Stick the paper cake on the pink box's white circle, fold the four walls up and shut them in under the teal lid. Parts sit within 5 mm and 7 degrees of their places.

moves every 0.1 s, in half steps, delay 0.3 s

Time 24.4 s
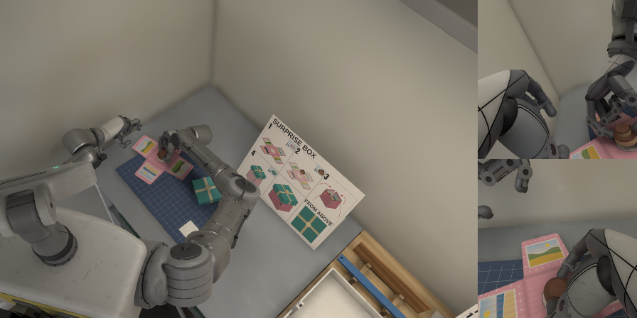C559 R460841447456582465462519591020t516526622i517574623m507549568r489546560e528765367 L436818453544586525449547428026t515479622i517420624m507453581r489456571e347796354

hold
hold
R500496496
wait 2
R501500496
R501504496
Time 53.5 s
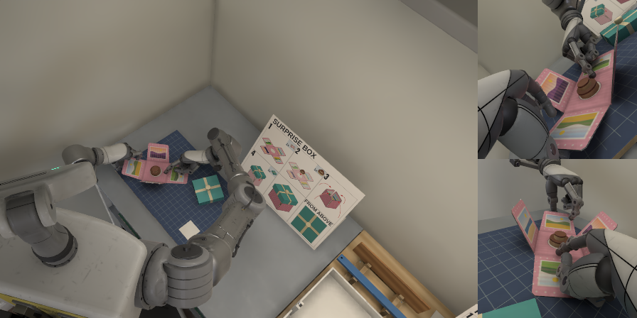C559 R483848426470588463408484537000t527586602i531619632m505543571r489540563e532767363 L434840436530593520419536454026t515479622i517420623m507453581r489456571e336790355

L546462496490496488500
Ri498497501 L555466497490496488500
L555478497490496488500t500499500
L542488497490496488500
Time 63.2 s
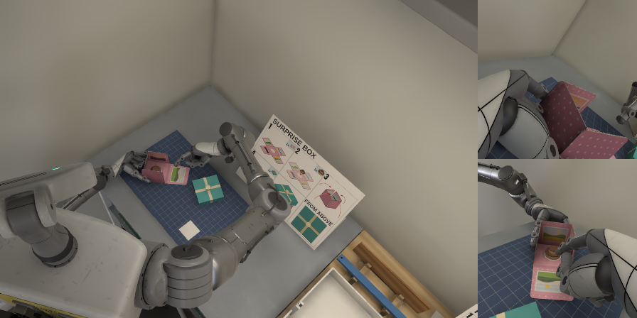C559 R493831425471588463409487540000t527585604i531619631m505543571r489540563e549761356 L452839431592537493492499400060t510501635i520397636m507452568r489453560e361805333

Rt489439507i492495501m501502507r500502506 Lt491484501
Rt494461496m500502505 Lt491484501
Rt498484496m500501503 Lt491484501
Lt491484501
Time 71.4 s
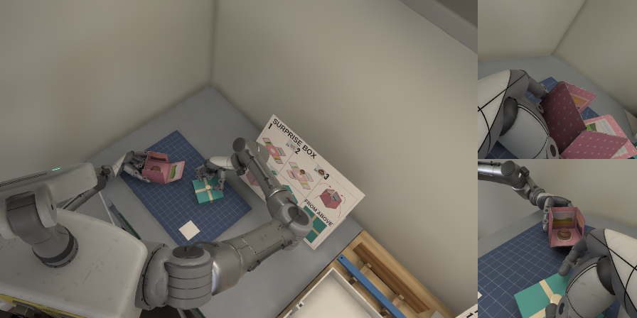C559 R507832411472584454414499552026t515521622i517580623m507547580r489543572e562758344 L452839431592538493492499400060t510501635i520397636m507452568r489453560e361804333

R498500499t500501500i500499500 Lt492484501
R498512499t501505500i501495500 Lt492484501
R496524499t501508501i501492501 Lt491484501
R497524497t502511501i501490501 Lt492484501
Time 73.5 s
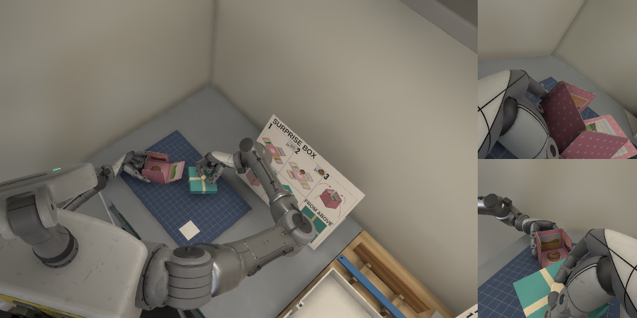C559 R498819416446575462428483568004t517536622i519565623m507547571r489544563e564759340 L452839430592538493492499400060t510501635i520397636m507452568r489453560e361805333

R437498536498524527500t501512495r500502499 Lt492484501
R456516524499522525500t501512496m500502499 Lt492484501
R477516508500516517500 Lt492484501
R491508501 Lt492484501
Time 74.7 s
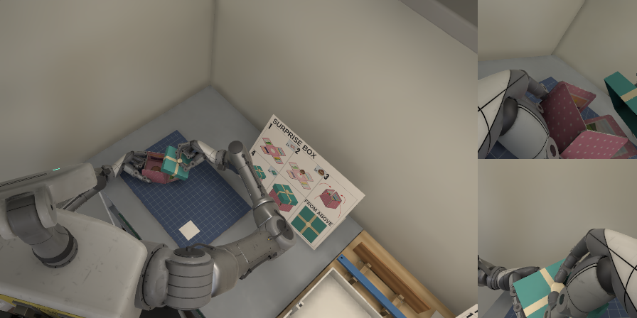C559 R479818427421556474452470582005t517536622i519565623m507549568r489547560e554771340 L452839430592538493492499400060t510501635i520397636m507452568r489453560e361805333

R463488503496502477500t501512495 Lt492484501
R463484503497500473500t501512495 Lt492484501
R460484504497500473500t501512495 Lt492484501
R458486503498500478500t501512496 Lt492484501
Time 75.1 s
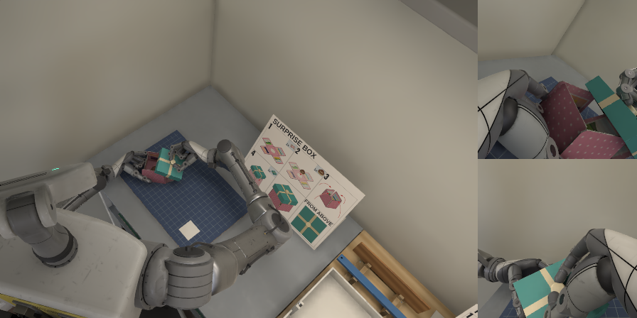C559 R471821428428563472448478582005t517536622i519565623m507549568r489547560e552769345 L452839430592537493492499400060t510501635i520397636m507452568r489453560e361805333

R458488503500500483500t501512496e498460538 Lt492484501
R461490502500500489500 Lt492484501
R464494503499500491500t501512496 Lt492484501
R473500503499500485500t501512496 Lt492484501
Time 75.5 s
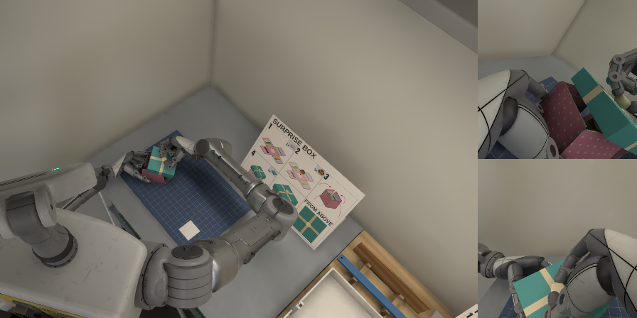C559 R464819428439573470445487582005t517536622i519565623m507549568r489547560e554761351 L452839430592537493492499400060t510501635i520397636m507452568r489453560e361805333

R480504501498502478500t501512496 Lt492484501
R485506499499502476500t501512495 Lt492484501
R490510498498500478500t501512495 Lt492484501
R494516498499500487500t501512495 Lt492484501
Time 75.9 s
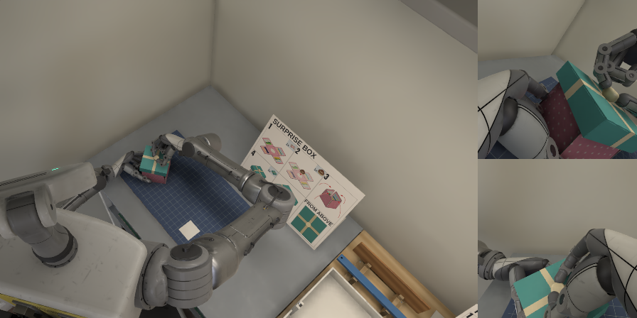C559 R457819429448580469444496583005t517536622i519565623m507549568r489547560e551754360 L452839430592537493492499400060t510501635i520397636m507452568r489453560e361805333

R496520499t501512496 Lt492484501
R499512497t501512496 Lt492484501
Rt501512496 Lt492484501
Rt501512496i502489496 Lt492484501
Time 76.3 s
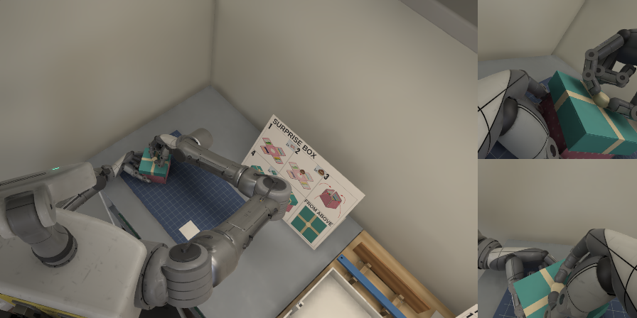C559 R456822429456584468444502583005t517536622i519565623m507549568r489547560e549752363 L452839430592537493492499400060t510501635i520397636m507452568r489453560e361805333

Rt501512496 Lt492484501
Rt501512496 Lt499507498i500504501
Rt501512495 Lt498513497i499491498
Lt498514496
Lt499508498i499491498
Lt500504499i500491497
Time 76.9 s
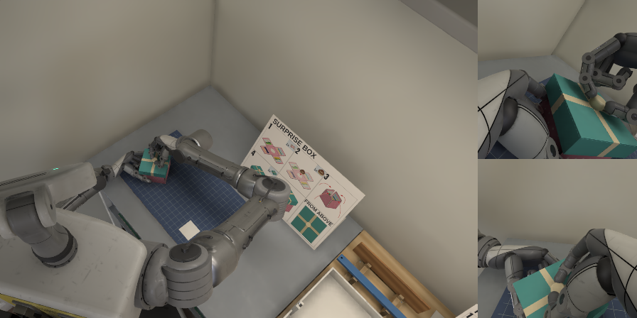C559 R456823429456584468444502583005t517536622i519565624m507549568r489547560e549753362 L452839431592537493492499400063t510503634i520397636m507452568r489453560e361805333

Lt499505498i503491497
Lt499505498i505496499
Li505496499
Lt500503498i504497498
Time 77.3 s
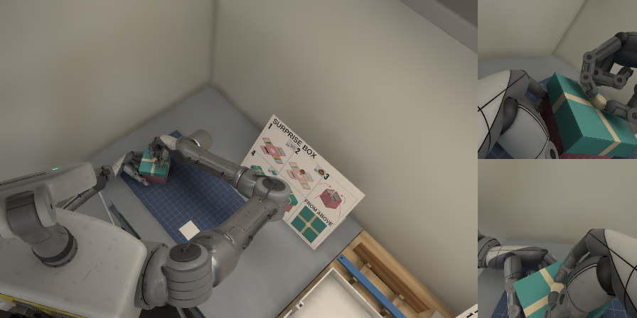C559 R456823429456584469444502583005t517536622i519565624m507549568r489547560e549753362 L452839430592537493492499400081t508515631i519384633m507452568r489453560e361804333

Lt500503499i502496499
hold
hold
Li500495497
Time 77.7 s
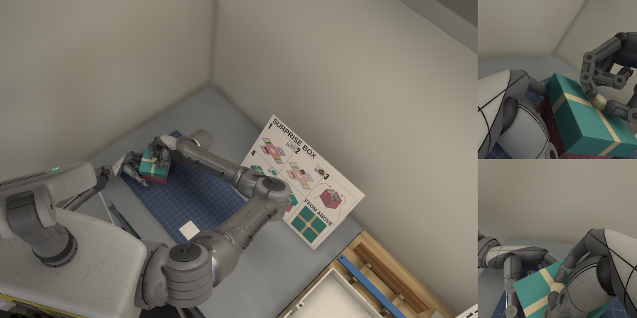C559 R456823429456584469444502583005t517536622i519565624m507549568r489547560e549753362 L452839430593537493492499400088t507521629i524381632m507452568r489453560e361804333

L498498499502504501500i500492496
L495496502502508501500i500492496
L486494503502508501500i500492495
L473496503501504503500i500495497
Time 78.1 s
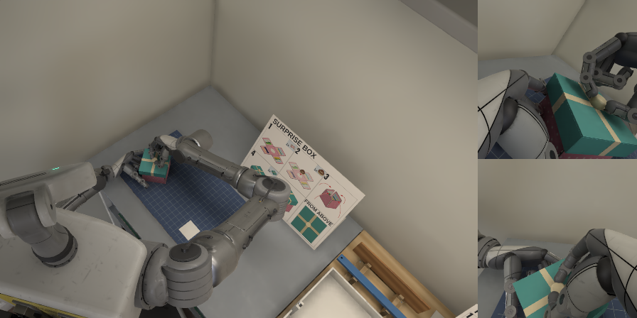C559 R456823430456584469444502583005t517536622i519565624m507549568r489547560e549753362 L452839430593537493492499400091t507522629i525377630m507452568r489453560e361804333

L465494502501502509500i501495497
L460490504501502515500t500501500i502494496
R501498498 L459482506504500519500i501497498
R501494498 L460472504504500519500i501497498
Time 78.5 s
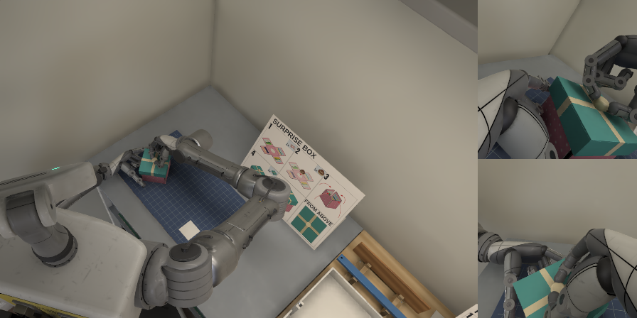C559 R456823430456584469444502583005t517536622i519565624m507549568r489547560e549753362 L448839431591539489488500401097t507522629i525365624m507452568r489453560e354802337

R499492497 L465454502502500516500i501497497
R499492497 L471432502501500513500
R499498497 L482418502501500509500i500497498
R501504498 L490410498502500507500
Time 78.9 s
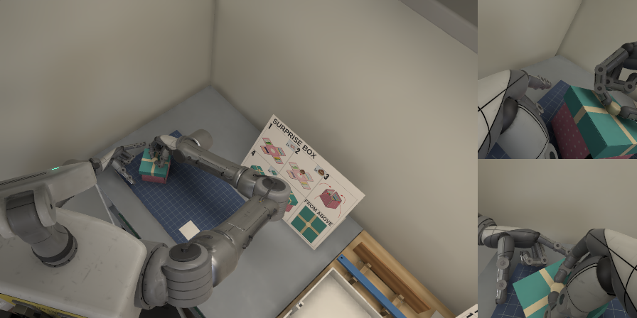C559 R456823430456584468444502583005t517536622i519565624m507549568r489547560e549753362 L439834432585551489487500401100t507523628i527361621m507452568r489453560e351802334

R499506497 L496426499
L498462499i500497498
Li501497498
Li501497498
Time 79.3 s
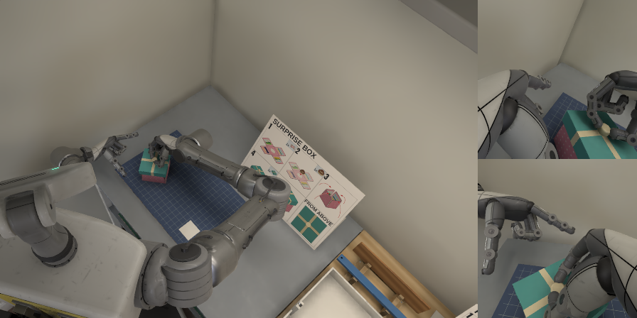C559 R456823430456584468444502583005t517536622i519565624m507549568r489547560e549753362 L435819433582557490488500401100t507523628i527360620m507452568r489453560e350802334

Li501497498
Rt501506498i501495498
Rt500501500i500499500 Li500499499
Rt500499500i500501500 Li500498498
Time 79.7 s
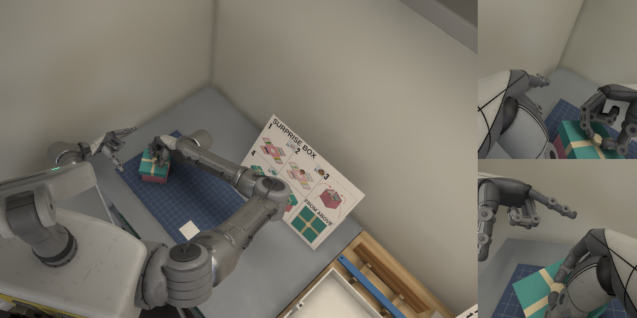C559 R456823430456584468444502583005t517536622i519565624m507549568r489547560e549753362 L435815433582557490488500401102t507523628i528357618m507452568r489453560e349801335

R501498498t500499500
Rt500499500i500501500
Rt500498500i500501500 Li500497497
R500494496t499495500i499506500m500500501
R500486496t499492500i499509500m500499505r500498505
R499464497t498490500i498511500m500499506r500499505
R499432497t499491500i499509500m500500506r500499506e515462512
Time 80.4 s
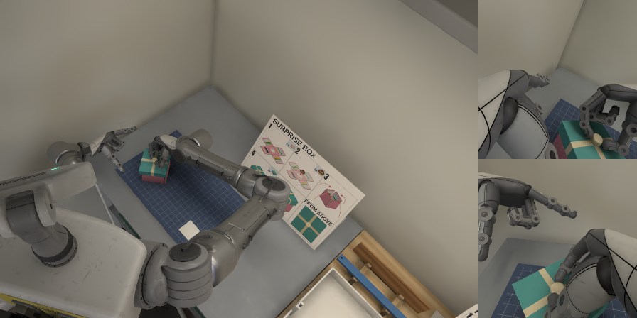C559 R456823430456584468444502583008t517533622i519567624m507549568r489547560e549753362 L435815433582557490488500401102t507523628i528357617m507452568r489453560e349801335

R499410497m500500506r500499506
R501406498m500499505
R499428497m500499504r500498504
R499464497m500499503
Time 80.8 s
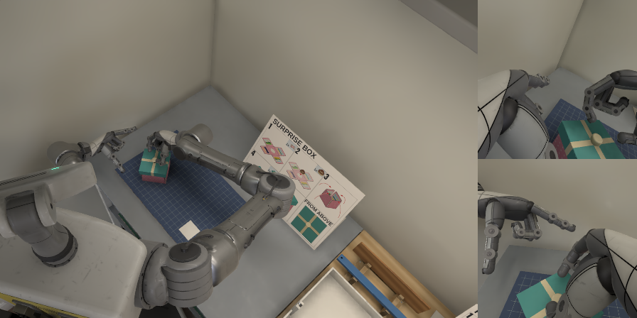C559 R456810430456584469444502583026t515522622i517580624m507548575r489545567e553746363 L435815433582557490488500401102t507523628i528357617m507452568r489453560e349801335

R499490497
hold
hold
hold
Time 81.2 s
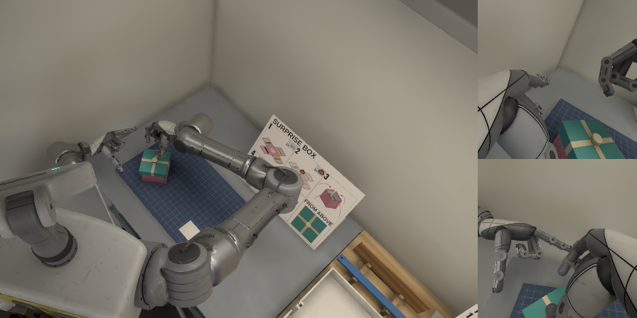C559 R456801430456584469444502583026t515521622i517580624m507547580r489543571e555741364 L435815433582557490488500401102t507523628i528357617m507452568r489453560e349801335

hold
hold
hold
hold
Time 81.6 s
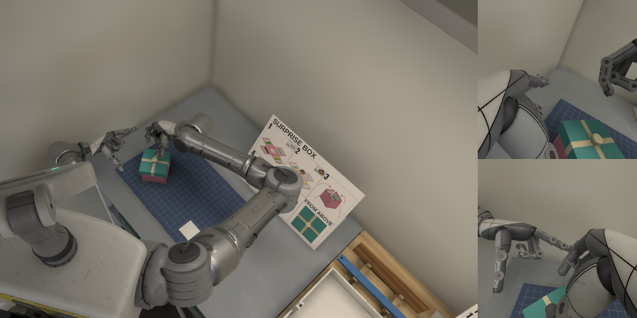C559 R456801430456584468444502583026t515521622i517580624m507547580r489543571e555741364 L435815433582557490488500401102t507523628i528357617m507452568r489453560e349801335

hold
hold
hold
hold
